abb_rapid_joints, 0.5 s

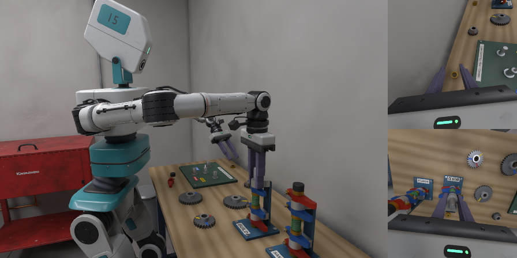R joints 100 30 -100 68 -80 89 14, 577 -219 165, 0 0 -100, -39 92 0, 31. L joints 93 79 -119 95 -49 30 -59, 523 357 62, 50 -50 -71, -70 -71 0, 46. Torso joints 356. Base. Camera 482 -966 491, -13 97 -20, 99 13 -3
T_ROB_R: MoveAbsJ [100.1,30.3,-99.7,67.6,-80.5,89.1,13.5], vmax, fine, tool0;
T_ROB_R: g_MoveTo 31.2;
T_ROB_L: MoveAbsJ [93.1,78.8,-118.6,94.8,-49.4,29.9,-59.1], vmax, fine, tool0;
T_ROB_L: g_MoveTo 45.5;
Set_torso [355.8];
Set_base [0.0,0.0,0.0];

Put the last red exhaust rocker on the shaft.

T_ROB_R: MoveAbsJ [100.8,30.2,-99.5,67.4,-80.2,89.9,13.5], vmax, fine, tool0;
T_ROB_R: g_MoveTo 43.2;
Set_base [-0.1,0.0,0.0];
